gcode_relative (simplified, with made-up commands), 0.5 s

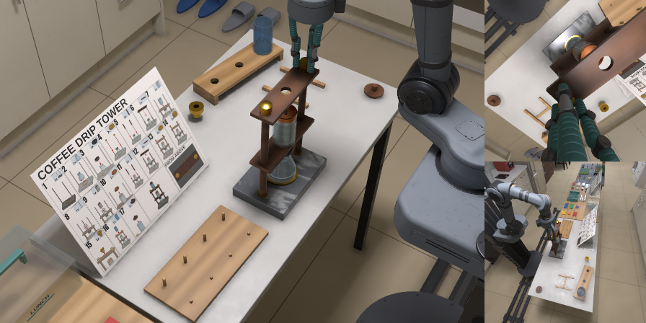R 490 -41 337, 0 0 -100, -5 100 0, 27. Base. Camera -72 1065 1369, 37 -56 -74, -83 -55 0

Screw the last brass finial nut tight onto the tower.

G91 G1 X0.0 Y0.0 Z-4.0 A0.0 B0.1 C-0.3 S42.5
